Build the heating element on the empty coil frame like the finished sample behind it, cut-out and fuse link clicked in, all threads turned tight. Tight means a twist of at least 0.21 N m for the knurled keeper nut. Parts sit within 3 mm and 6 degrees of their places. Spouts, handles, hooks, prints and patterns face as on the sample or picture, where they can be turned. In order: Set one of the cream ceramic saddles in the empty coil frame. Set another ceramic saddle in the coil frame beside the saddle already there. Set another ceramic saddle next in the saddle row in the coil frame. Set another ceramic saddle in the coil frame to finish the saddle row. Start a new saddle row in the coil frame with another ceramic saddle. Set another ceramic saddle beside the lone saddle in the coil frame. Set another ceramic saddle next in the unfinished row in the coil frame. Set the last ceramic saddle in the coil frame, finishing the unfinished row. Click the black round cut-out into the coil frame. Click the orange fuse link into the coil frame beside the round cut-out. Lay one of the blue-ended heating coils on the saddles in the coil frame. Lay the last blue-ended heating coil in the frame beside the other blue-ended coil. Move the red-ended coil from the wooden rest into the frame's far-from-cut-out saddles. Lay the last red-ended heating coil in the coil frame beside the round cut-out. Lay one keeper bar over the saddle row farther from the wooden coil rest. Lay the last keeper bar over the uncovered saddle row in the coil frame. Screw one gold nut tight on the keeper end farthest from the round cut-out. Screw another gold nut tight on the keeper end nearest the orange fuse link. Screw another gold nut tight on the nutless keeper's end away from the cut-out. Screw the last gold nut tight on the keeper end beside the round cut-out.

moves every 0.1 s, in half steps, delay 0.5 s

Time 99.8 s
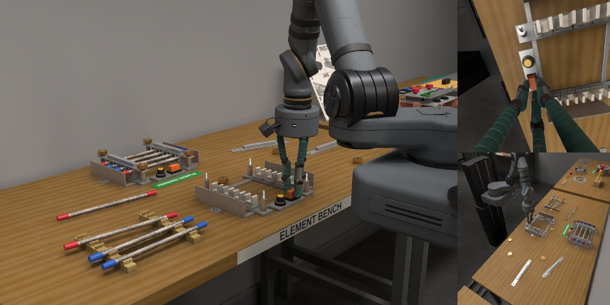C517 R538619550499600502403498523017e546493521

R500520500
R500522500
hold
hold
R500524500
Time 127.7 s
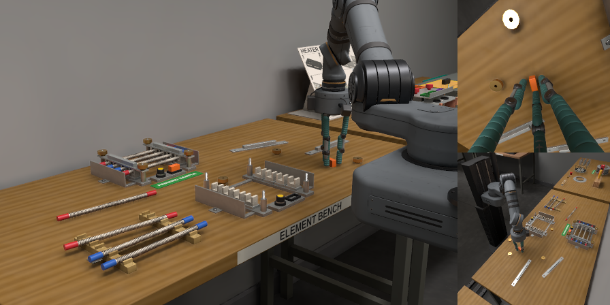C517 R572622617500600500443500418033e573511571

hold
hold
hold
hold
hold
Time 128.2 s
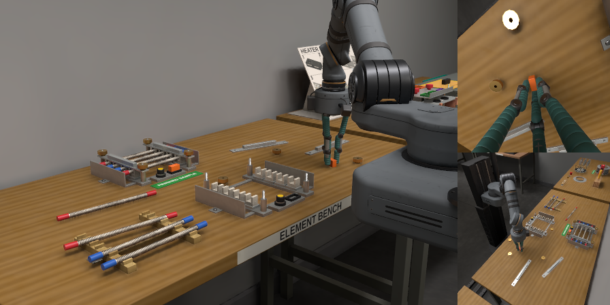C517 R572622617500600500443500418018e573511571

R500476500
R500450500
R498422492500504500500
R491412482500510500500
R475432453500524500500
R460464422498540499500
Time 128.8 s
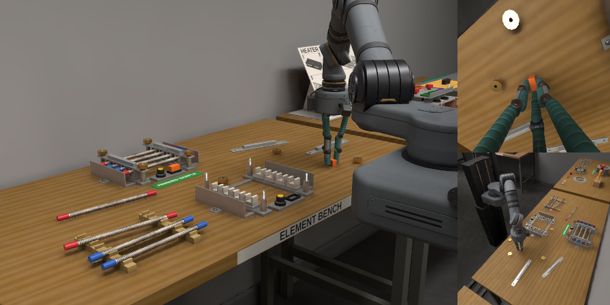C517 R572620617500600500443500418017e573510570

R451486401498550499500
R446496392498554499500
R445500388498556501500
R446502390498556501500
R446502390498556499500
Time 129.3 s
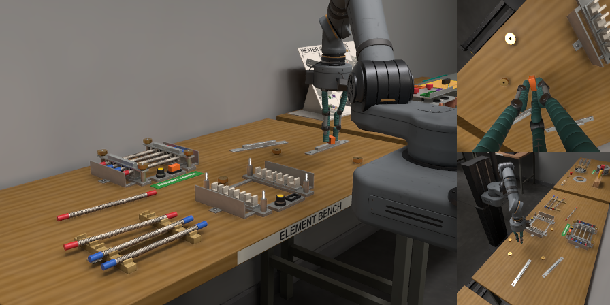C517 R567603607499600501429500429017e569497556

R446500390498556499500
R446498390500556500500
R449502394500554500500
R454514407498548501500
R464530427498540501500e471506462
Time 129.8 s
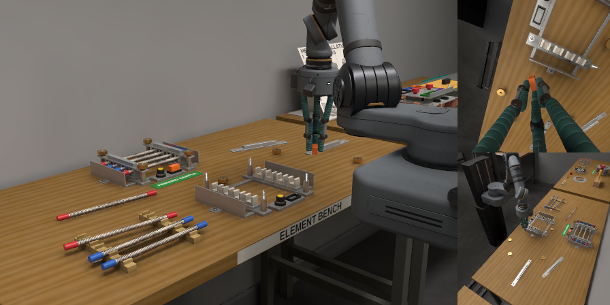C517 R552602578500600501403500474017e559489534

R479550460498522501500
R494560485498508501500
R500550500
R501534502
hold
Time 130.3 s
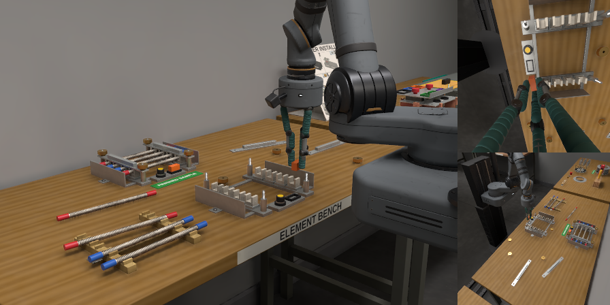C517 R539606552500600502402499520017e550486515

hold
R501500502
hold
hold
hold
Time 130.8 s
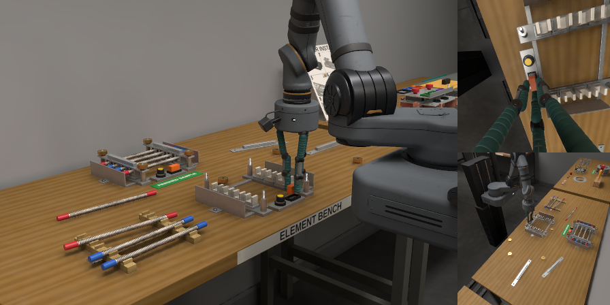C517 R538617550500600501403499524017e547491522

hold
R500502500504502501500
R501506502512504505500e504500478
R500508500514504507500
R501508498511502503500
R502508499506500500500e499506490
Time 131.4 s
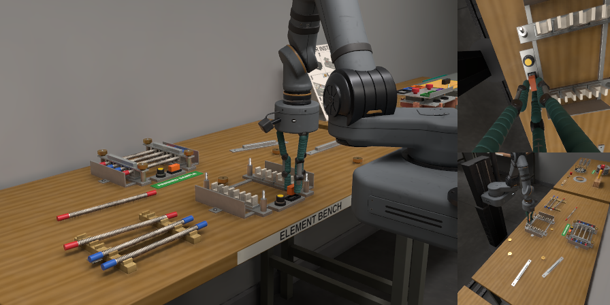C517 R538617550500600501403499523017e547491522

R499506498e499506488
R499504496
R500504494498500499500
R499504498493500498500
R499504502486500495500
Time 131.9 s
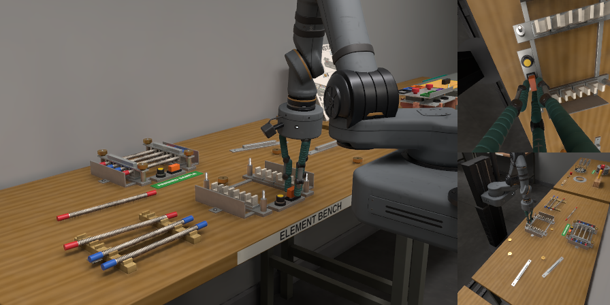C517 R538619550496599510403494525017e547492518

R499504502486500495500
hold
R500500500
hold
hold
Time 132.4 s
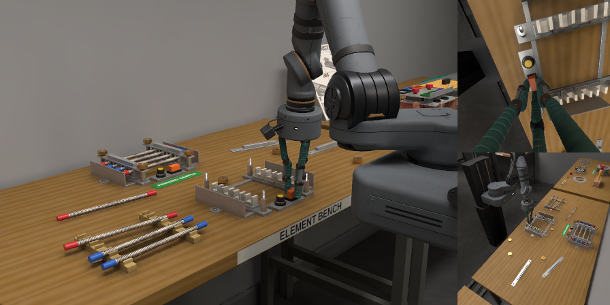C517 R538620550498600505403497525017e546493520

R500508500
R500516500
R500520500
R500522500
R500524500
hold
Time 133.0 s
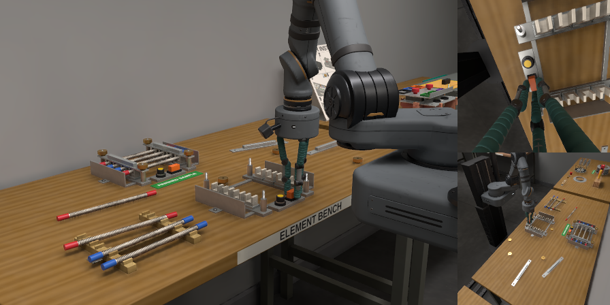C517 R538620550499600502403499526017e546494522

hold
R500512500
R500502500
R500498500
hold
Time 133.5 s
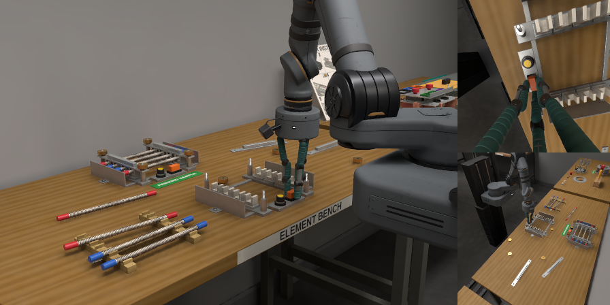C517 R538620550499600502403498525017e546494522

R500496500500500500500
hold
hold
R500500500
hold
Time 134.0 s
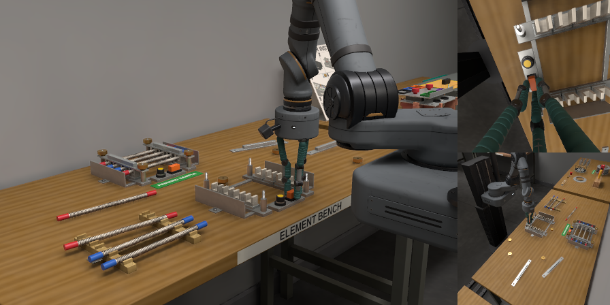C517 R538620550499600502403499526017e546494522

hold
hold
R500500500500500500513
hold
hold
hold
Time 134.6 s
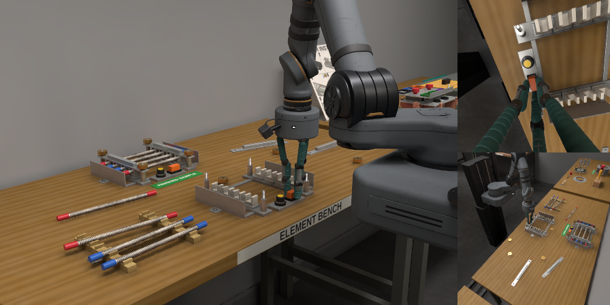C517 R538620550499600502403499525017e546494522

hold
hold
R499474498
R499446498500498500500
R491426490500494500500
R475424478500484500500
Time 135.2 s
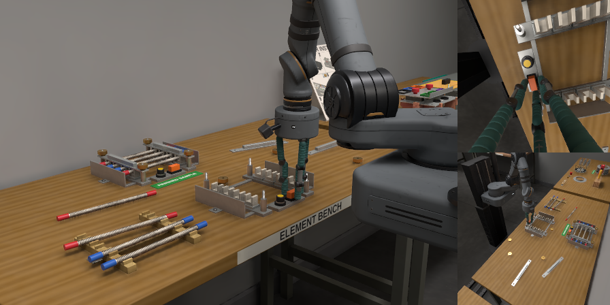C517 R538620550499600502403499526030e546494522

R449446456499468498500
R426476433499454498500
R412494420499446498500
R409498417498442499500
R407500417498442501500
